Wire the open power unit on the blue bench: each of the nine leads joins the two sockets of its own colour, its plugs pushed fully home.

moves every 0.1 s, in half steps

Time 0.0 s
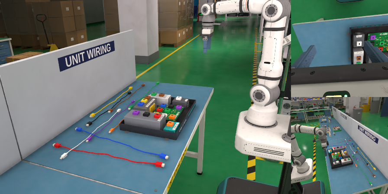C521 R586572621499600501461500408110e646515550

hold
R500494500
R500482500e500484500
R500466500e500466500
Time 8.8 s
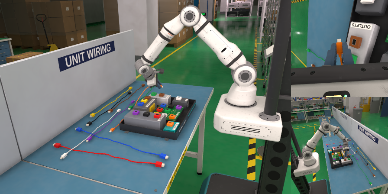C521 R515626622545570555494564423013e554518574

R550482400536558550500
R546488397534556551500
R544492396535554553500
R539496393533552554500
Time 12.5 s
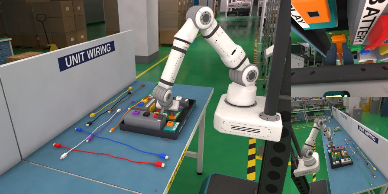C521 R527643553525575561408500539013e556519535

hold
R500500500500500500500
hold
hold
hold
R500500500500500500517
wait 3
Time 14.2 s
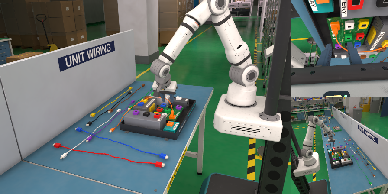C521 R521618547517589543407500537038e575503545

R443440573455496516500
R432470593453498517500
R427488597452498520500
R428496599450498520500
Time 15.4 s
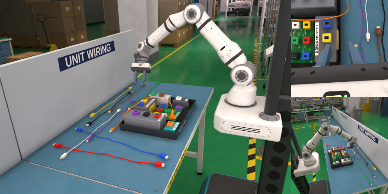C521 R480617603482581445405500531038e559520596

R444580570457498516500
R451590548460498514500
R459596527466500512500
R470586501477500507500
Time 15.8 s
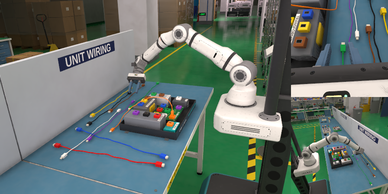C521 R470634614476561424405499530038e548547613

R483568485
R492540481498500501500
hold
hold
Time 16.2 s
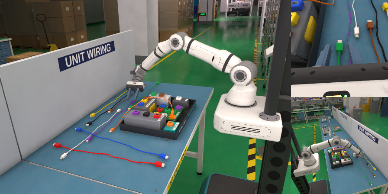C521 R468644612475557421405500530038e544556615

hold
hold
R497514486500498500496
R493530473
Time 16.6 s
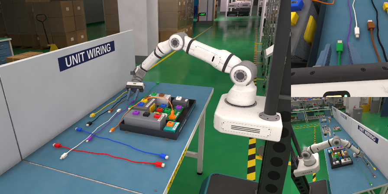C521 R468646610476557421404500529034e544557614

R492542469
R495542476
R498538486
R499528492
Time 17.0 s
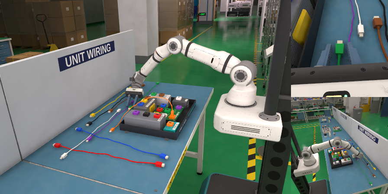C521 R466654606476557421404500529034e541561613

R499514498
hold
hold
R502506499501498497466
hold
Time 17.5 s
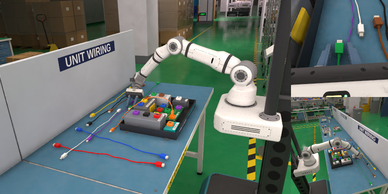C521 R466654606476557421404499529034e541562613

hold
hold
hold
hold
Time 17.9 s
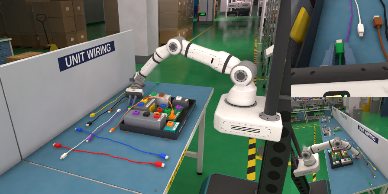C521 R466654606476557421404499528018e540562613

hold
hold
R506476510502500499500
R515444520504500498500
R534414519517502495500
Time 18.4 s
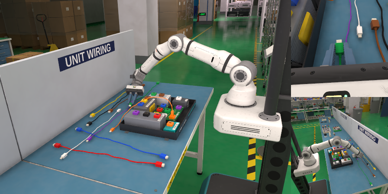C521 R467649608476558422404499529018e542558613

R554404506535502490500
R570406486549502487500
R583416470553502482500
R589426459557502481500
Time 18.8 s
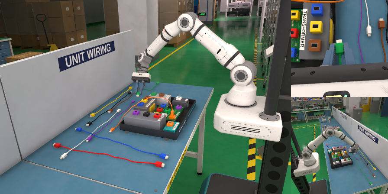C521 R482630605481582446405499531018e554529602

R593430453561504479500
R595438448564504478500
R597446445564504478500
R595458442562504477500
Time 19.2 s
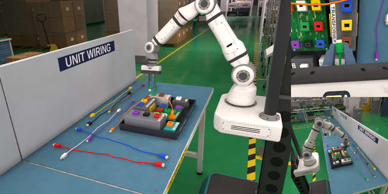C521 R501618595493599486406498534018e572506580

R592470439560504478500
R586486435556504477500
R578502427554504480500
R557524418554504480500
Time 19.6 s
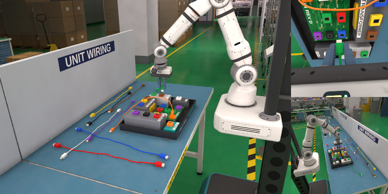C521 R518616581508597525407498536018e583498564

R535546417554504480500
R515574442548504480500
R509590475539504484500
R510584504522502491500
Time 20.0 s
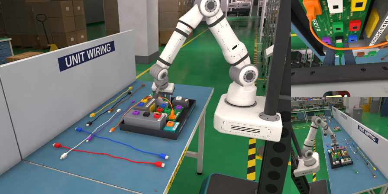C521 R521629571519584551407499538018e567507551

R511564515
R508534514
R503514507
hold
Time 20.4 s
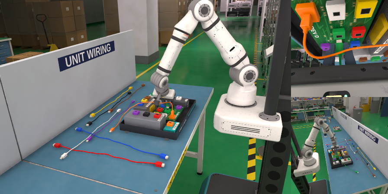C521 R523638573521582554407499538018e560512550

hold
hold
hold
R500506500
R501514502
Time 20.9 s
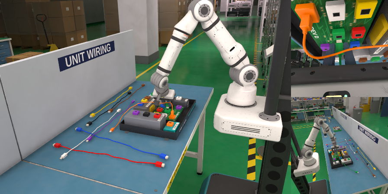C521 R523639573520582553407498538018e560512550

R501518502
R500518500
R500516500
R500518500
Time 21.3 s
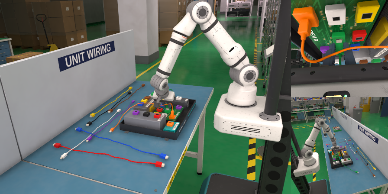C521 R523641573521581554407498538018e557514550

hold
R500518500
hold
hold
R500506500
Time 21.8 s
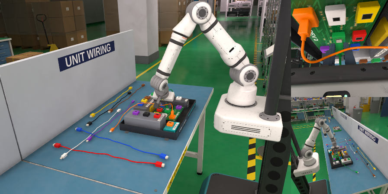C521 R523641573521581555407499538018e557514549

R500496500
R499494498
hold
R500502500
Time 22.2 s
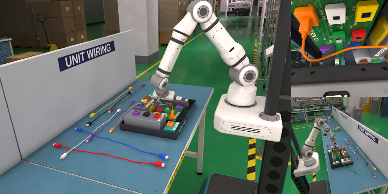C521 R522640573520582553407498538018e559513550

R500510500
R501516502
R501516502
R501512502
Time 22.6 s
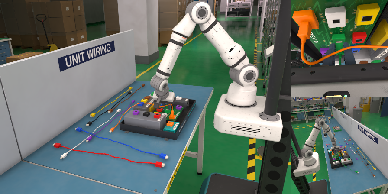C521 R522642573520582554407498538018e557514550

R501510502500502500500
hold
hold
hold
R501518502
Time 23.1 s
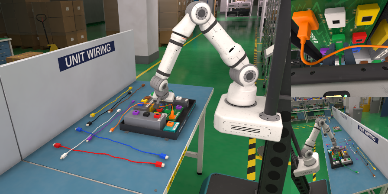C521 R522642573521581554408498538018e557515549

R501524502
R501524502
hold
R501510502
